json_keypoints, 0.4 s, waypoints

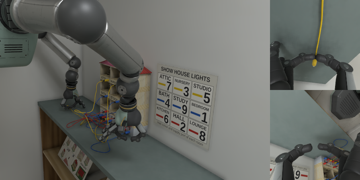R 356 -403 131, 20 17 -97, -65 76 0, 12, tips 0 -16 129, 23 103 129, 0 14 131, -23 103 129. L 469 355 17, 3 25 -97, -100 -3 -3, 2, tips 0 12 128, 23 -91 138, 0 -8 130, -23 -89 139. Base. Camera -169 -1054 542, 62 74 -25, 77 -63 4
{"right": {"points": [332.7, -423.8, 246.6, 366.5, -415.5, 130.6, 345.7, -391.3, 130.7], "thumb": [0.0, -15.5, 128.9], "index": [23.0, 102.5, 129.3], "middle": [0.0, 14.1, 130.7], "ring": [-23.0, 102.7, 128.9]}, "left": {"points": [466.2, 324.7, 133.4, 458.6, 354.6, 17.0, 480.1, 355.2, 17.7], "thumb": [0.0, 11.6, 128.0], "index": [23.0, -91.0, 137.6], "middle": [0.0, -7.7, 130.5], "ring": [-23.0, -89.4, 138.7]}, "base": [0.0, 0.0, 0.000]}

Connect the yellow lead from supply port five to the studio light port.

{"right": {"points": [332.6, -423.6, 246.5, 366.4, -415.4, 130.5, 345.6, -391.2, 130.5], "thumb": [0.0, -16.0, 129.0], "middle": [0.0, 13.6, 130.8], "ring": [-23.0, 102.8, 128.8]}, "left": {"points": [457.7, 322.6, 150.5, 451.0, 352.6, 34.1, 471.0, 353.0, 34.8], "thumb": [0.0, 9.8, 127.2], "index": [23.0, -90.4, 137.8], "middle": [0.0, -5.8, 129.1], "ring": [-23.0, -89.7, 138.3]}, "base": [0.1, 0.0, 0.000]}
